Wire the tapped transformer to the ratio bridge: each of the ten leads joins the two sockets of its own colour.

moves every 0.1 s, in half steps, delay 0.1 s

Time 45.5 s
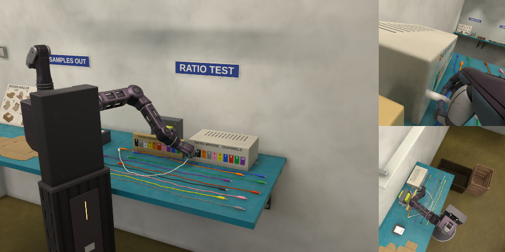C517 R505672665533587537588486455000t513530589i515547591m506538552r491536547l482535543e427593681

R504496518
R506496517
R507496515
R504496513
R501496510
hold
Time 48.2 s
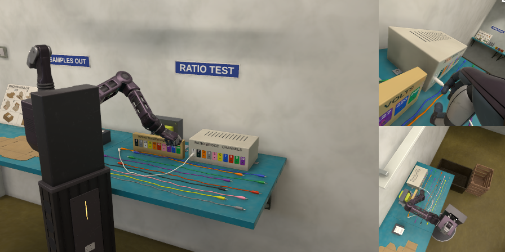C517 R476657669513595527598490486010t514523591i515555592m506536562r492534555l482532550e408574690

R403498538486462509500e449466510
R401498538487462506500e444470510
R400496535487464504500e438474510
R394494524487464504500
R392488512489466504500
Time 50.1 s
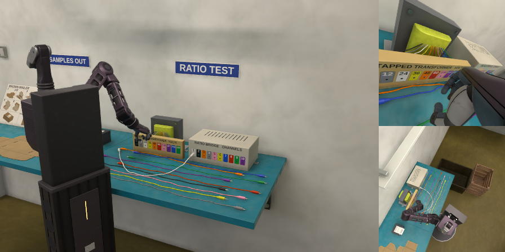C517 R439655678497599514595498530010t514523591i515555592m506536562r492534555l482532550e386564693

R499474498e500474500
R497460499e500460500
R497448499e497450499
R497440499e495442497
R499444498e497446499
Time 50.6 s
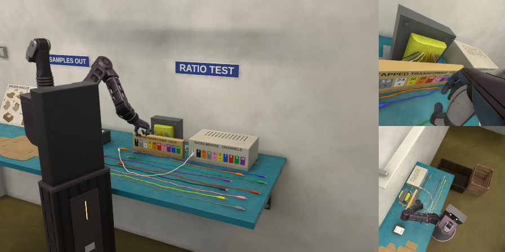C517 R439645678497599513595498530010t514523591i515555592m506536562r492534555l482532550e386554693

R499450498e500452500
R499454498e502456499
R497456499e500456500
R497456499e500456500
R497458499e501458502
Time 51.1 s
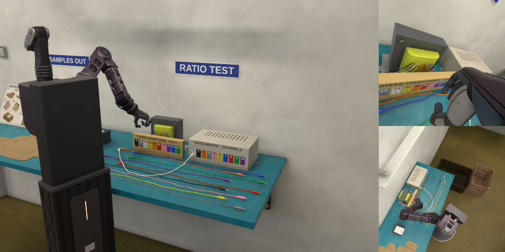C517 R439635678497599513595498530010t514523591i515555592m506536562r492534555l482532550e386545692

R499456498e503458501
R499454498e500456500
R499456498e500456500
R497460499e500460500
R497462499e503462501
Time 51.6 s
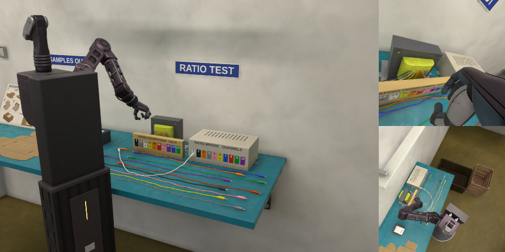C517 R439624678497599513595498530010t514523591i515555592m506536562r492534555l482532550e386533692

R497460499e503460501
R497464499e505462503
R497474499e508472504
R499486498e506486504
Re503496501
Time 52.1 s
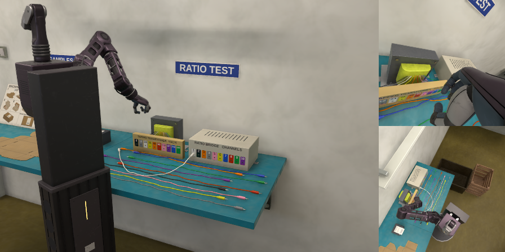C517 R439617678497599514595498530010t514523591i515555592m506536562r492534555l482532550e387525693

hold
hold
R497498499
hold
B498499496
B494497487
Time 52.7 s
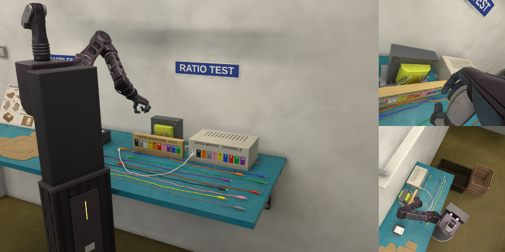C517 R439617678497599514595498530010t514523591i515555592m506536562r492534555l482532550e387525693

B489493475
R503500497500500500500 B482489462
B476487450
B472485440
B469483432
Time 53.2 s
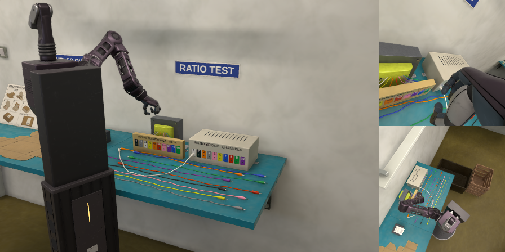C517 R456617668499599513598498520010t514523591i515555592m506536562r492534555l482532550e406526688

B466481427
B463481422
B463481421
B464481423
B465481426
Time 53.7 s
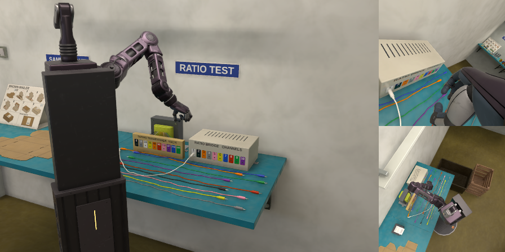C517 R500617629503599513600498490010t514523591i515555592m506536562r492534555l482532550e462526661

B467483430
B472485439
B476487448
B482489460
B487493471
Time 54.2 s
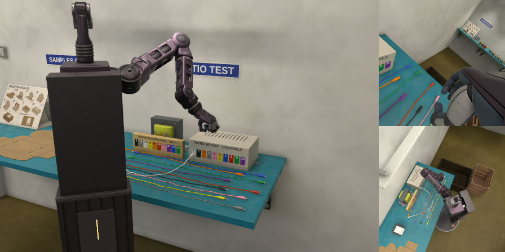C517 R524617592506599512595498468010t514523591i515555592m506536562r492534555l482532550e492525634

B493496485
B497497493
B499494489
B498488476
B496481463
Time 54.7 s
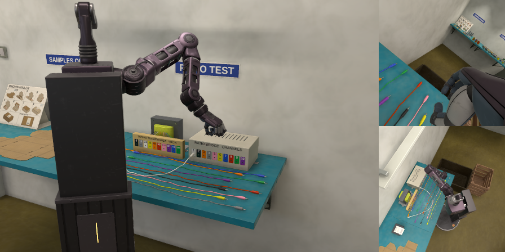C517 R528616583507599512593498462010t514523591i515555592m506536562r492534555l482532550e500526627

B495475451
B493470441
B492466433
B491464428
B490462423
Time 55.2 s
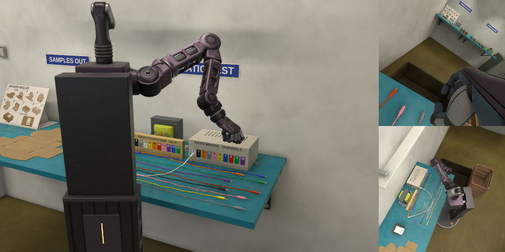C517 R547617557509599510583498444010t514523591i515555592m506536562r492534555l482532550e530526603

B489461421
B489461421
B490462425
B491465430
B493468437
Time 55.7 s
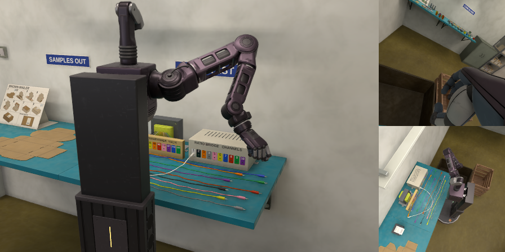C517 R562617514511599507564498423010t514523591i515555592m506536562r492534555l482532550e559526564

B494473446
B495478456
B496484468
B498491481
hold
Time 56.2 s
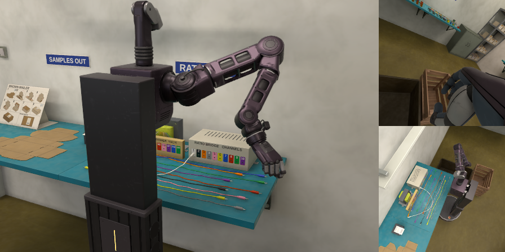C517 R565617487512599506550499414010t514523591i515555592m506536562r492534555l482532550e569525542

hold
hold
hold
hold
hold
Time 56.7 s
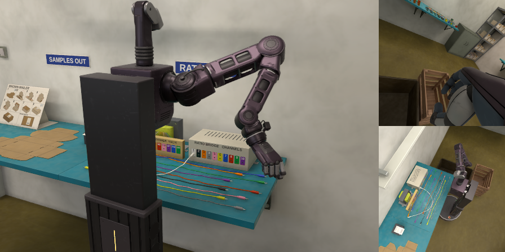C517 R565616487513599505550498413010t514523591i515555592m506536562r492534555l482532550e569526542

hold
hold
R501498502
R516488497497494497500
R548468493489480493500e498502532
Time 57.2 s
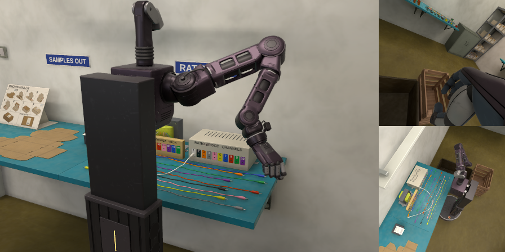C517 R565617487513599505550498413010t514523591i515555592m506536562r492534555l482532550e569525542

R589440496480460490500e494508567
R626414514469438489500e490520598
R652398547464420493500e480534620
R661394593459406505500e469554638
R649412641456398519500e457576646
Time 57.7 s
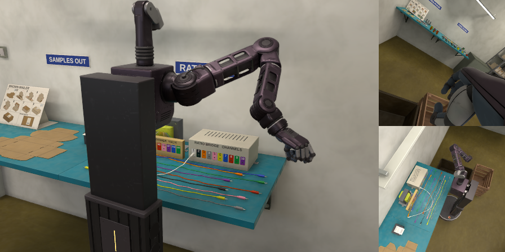C517 R592599490520598492582479447010t514523591i515555592m506536562r492534555l482532550e565531566

R619444680452396532500e445596642
R579486697450406546500e435610624
R541518691451418550500e430612603
R509538665455434548500e432600577
R489544628461450542500e438580556
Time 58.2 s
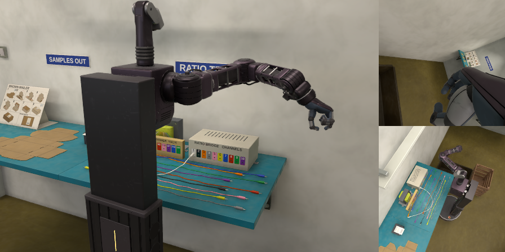C517 R614592532504593463597506525010t514523591i515555592m506536562r492534555l482532550e549555594

R483536583472468530500e458552533
R488520542486484515500e478526516
Re493512504
hold
hold
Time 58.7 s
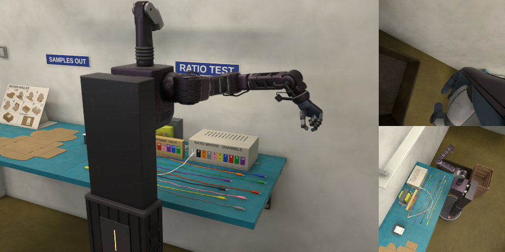C517 R612598547497585447587528540010t514523591i515555592m506536562r492534555l482532550e543562599

hold
R496498499
hold
R497498499
R498496494497502499500
R500492487496506493500e501516497
R504488480492512488500e504534492
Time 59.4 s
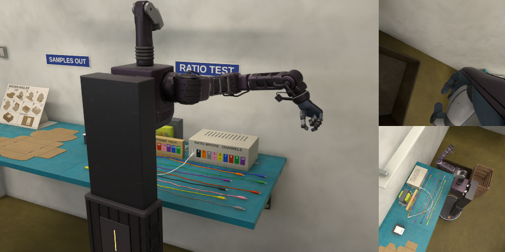C517 R612598546497585447588528540010t514523591i515555592m506536562r492534555l482532550e543563599

R506482473490516482500e501548491
R508474468489518478500e503562484
R510468467487518473500e500574481
R513460475484518465500e498586473
R512456486483516459500e491594467
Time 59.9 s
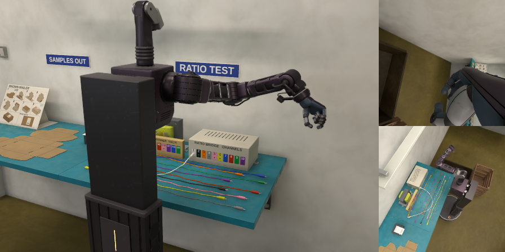C517 R615592539503580440596515525010t514523591i515555592m506536562r492534555l482532550e543578595

R511452503484510457500e488602458
R509454522483502455500e485606446
R506460544485492452500e477610436
R499472570487484454500e470610426
R489492596490472457500e463608413
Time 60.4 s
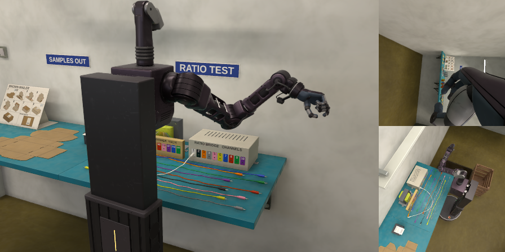C517 R618582542525567430597485521010t514523591i515555592m506536562r492534555l482532550e540598586

R477518617493462466500e458602404
R460548631496454476500e453594393
R441578635500448487500e448582386
R417608632502444499500e444572379
R396632620504444511500e442558380
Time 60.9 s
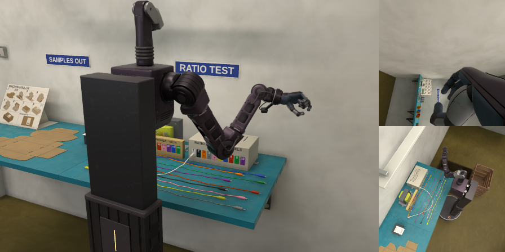C517 R611590573564553445576463553010t514523591i515555592m506536562r492534555l482532550e527625557

R373652602504446524500e442544378
R355660579504450532500e442530380
R343662553503454541500e443518384
R335654530502460546500e446508393
R337638509501468548500e454500403
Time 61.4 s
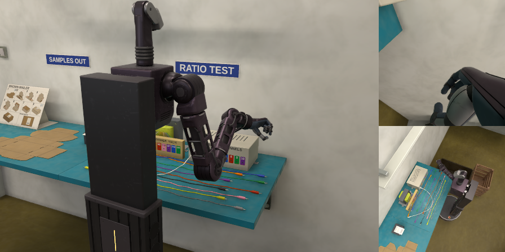C517 R579627594567570474555476580010t514523591i515555592m506536562r492534555l482532550e513632529

R344618492499476549500e460492414
R359598481498482545500e466488427
R377576477498486539500e471488438
R402556477497490530500e478490452
R431536482497494522500e486492469
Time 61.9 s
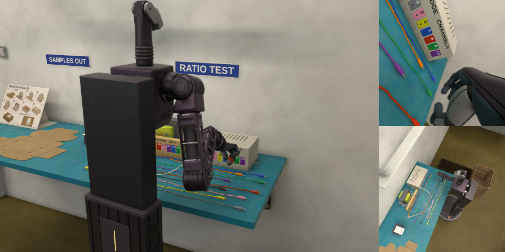C517 R543653591542589483545495589010t514523591i515555592m506536562r492534555l482532550e504630512

R461520490498496513500e493494483
R484508495e498498492
Re501500497
R499500503
hold
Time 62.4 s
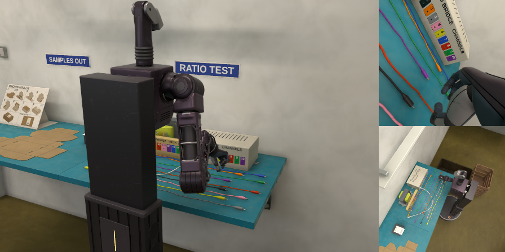C517 R536657589535592483543500590010t514523591i515555592m506536562r492534555l482532550e503629510

R499500503
hold
R501502502
R499516503496500495500e482500504
R499534503492500490500e474502504
R496554501491500484500e472502505
R496566501489500480500e477502506
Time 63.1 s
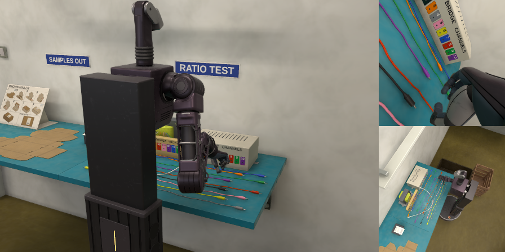C517 R536661589539590481543500590010t514523591i515555592m506536562r492534555l482532550e499630511

R496560501492500482500e481502506
R497546503494500487500
R499524503498500492500
hold
hold
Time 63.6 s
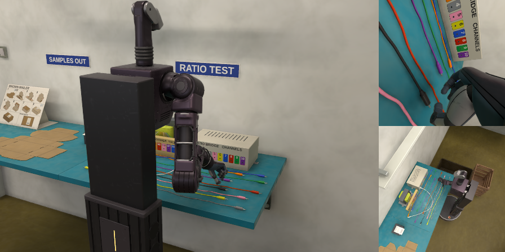C517 R536672589549584476544500590010t514523591i515555592m506536562r492534555l482532550e497630512

R498502501
R498516501e516498497
R497530499e528498497
R499538498
R500538500
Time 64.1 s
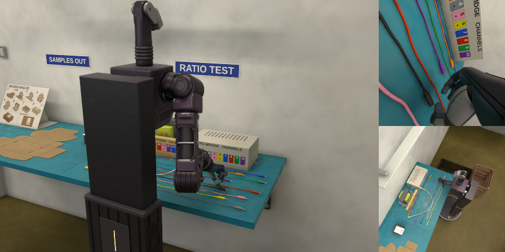C517 R536675588549584476544500590010t514523591i515555592m506536562r492534555l482532550e500630511

R499534503500498500500
R499526503
R498516501
hold
Rt500501500
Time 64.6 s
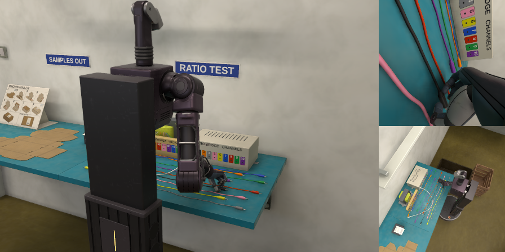C517 R536681588550584477543500590010t514523590i515555591m506536562r492534555l482532550e500630512

Ri500499500
hold
Rt501504501i501495501
hold
Rt501504500
Ri501495500
Ri500494500
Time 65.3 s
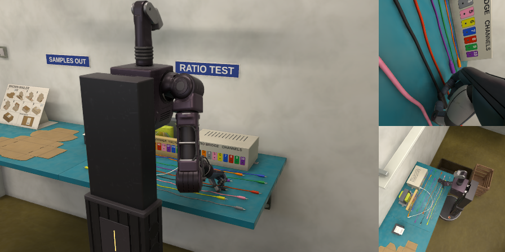C517 R536681589550584477543499590005t514528590i515553592m506536562r492534555l482532550e500630512

Rt500497500i501494500
hold
Ri501494499
hold
Rt500499500i501494499
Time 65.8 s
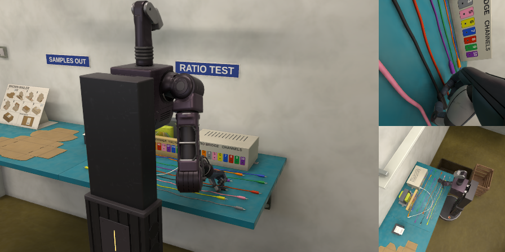C517 R536681589550584477543499590006t514525590i515551592m506536562r492534555l482532550e500630512

hold
Ri501494500
Ri500498500
Rt501505498i501495497l500501499
Rt501510496i502491495m500500498r500500498l501500498
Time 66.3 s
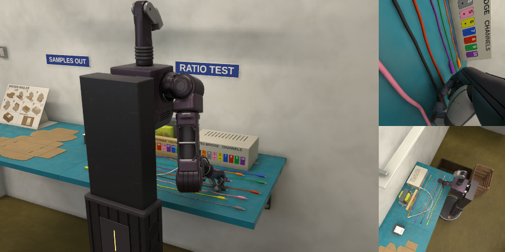C517 R536681589550584477543499590005t515525590i515550592m506536562r492534555l482533550e500630512

Rt501512495i502488494m500500497l501500498
Rr500500498l501500498
Rm500500497r500500498l501500498
R497504499i502489495r500500498l500500498
R497502499t501510496m500500497r500500498l500500498
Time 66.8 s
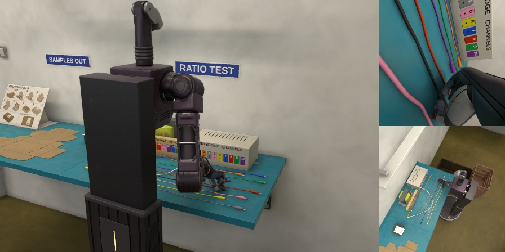C517 R536681589549584477543500590001t515529589i515549591m506536558r492534552l483533547e500630512

R497500499r500500498l500500498
R497498499
R497492499498498501500i502488494m500500498r500500498l500501498
R494482502496496501500t501508496i502490495m500500498r500501498
R488470508494488502500t500505498i500494497
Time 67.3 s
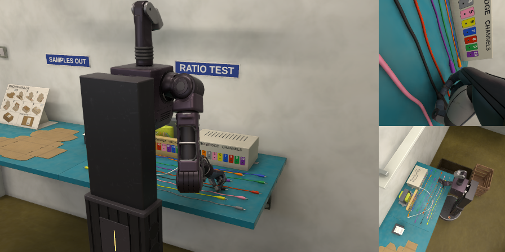C517 R536680588549584477542501591001t515529590i517548592m506536555r492534549l482533544e500630512

R480460515489478504500t501503498i499495497m500501498r500501499l500501499
R470462524487470504500r500501499
R464470537485466505500t501504498
R460482546485462505500m500501500
R461490555486462502500
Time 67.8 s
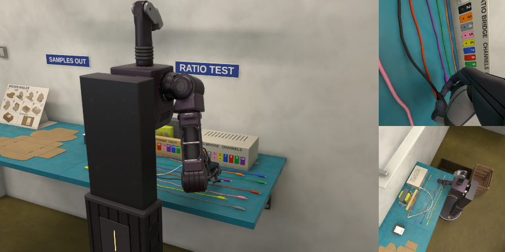C517 R529672595552583480519512597002t515527590i516547591m506537553r492535548l482535543e505630514

R462494557490462501500r499501499l500501500
R460496559492462501500
R460496557494460502500
R460496557498460501500
R462496557501462502500
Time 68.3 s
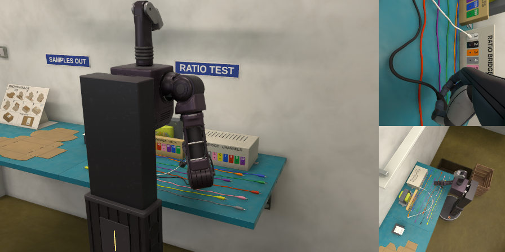C517 R520671609556582492486518597003t515527590i516547591m506538553r491536547l482536543e510632525

R460496557503462501500
R460496557505462503500t501505498
R462496557509462503500
R463496556510462505500t501506497i501494496
R468498557513462506500t501508497i501493496
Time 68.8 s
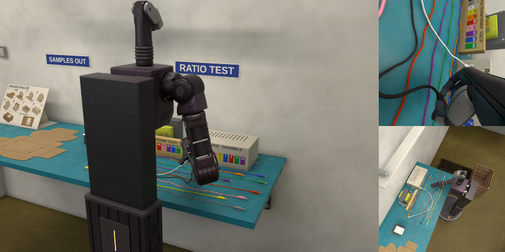C517 R511670623554583514456513589003t515527590i516547591m506538553r491536547l482536543e516632533

R474498557513462508500t501509496i501492495
R479500557514462510500t502510496i502491495
R487500557515462514500t502511495i502490494
R493502557516464516500
R499502555516466516500t501512495i501488493
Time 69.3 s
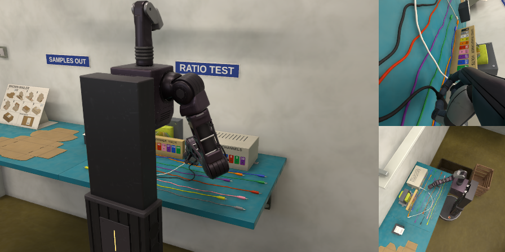C517 R506670638538584539430499571002t515528590i518547591m506538553r491536547l482536543e527628543

R501504554516466518500
R503504556514466518500
R503504554513468521500
R505504549510472518500
R510504539506480511500
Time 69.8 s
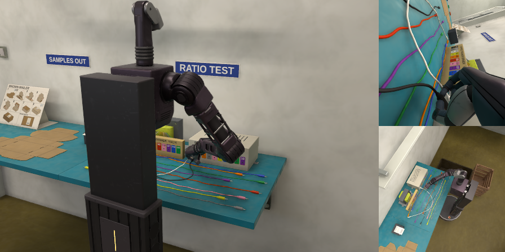C517 R505671651512582555415480549002t514528590i516547592m506538553r491536547l482536543e543615559

R518504530501486504500
R511502522501488502500t503510496i502490494e510466543
R502498514t502506498i501493496e500490519
Rt502505498i501494497e497500505
hold
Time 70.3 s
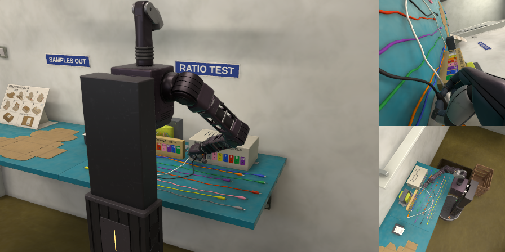C517 R508672656506582557412478542002t515528591i515547592m506538553r491536547l482536543e546607569

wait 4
R496500499
hold
R496498499
hold
R497498499
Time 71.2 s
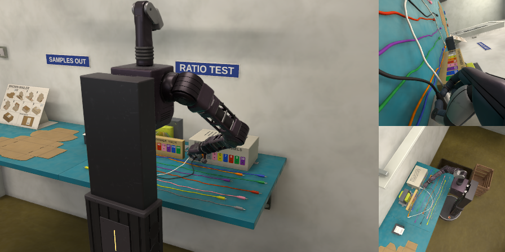C517 R507671656506582557412477542002t516528591i515547592m506538553r491536547l482536543e546607569

hold
R499500503
R501502510500496500500
R502502514500494500500
R502504514500494500500
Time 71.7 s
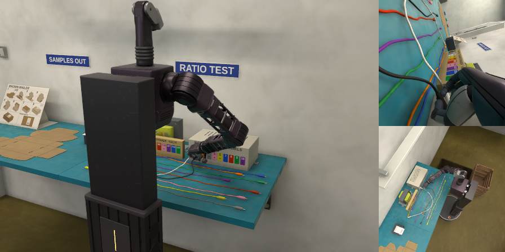C517 R508672657505582557411477540002t516528591i515547592m506538553r491536547l482536543e544609569

R502502512t500505498
R501502510
R502498508t499506497
R502500508
R500498506
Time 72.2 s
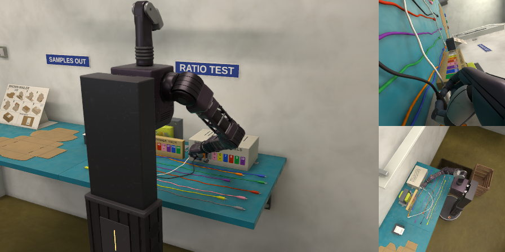C517 R509672660504582557411477539002t515528590i515547592m506538553r491536547l482536543e542610570

hold
hold
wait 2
R499500503
hold
hold
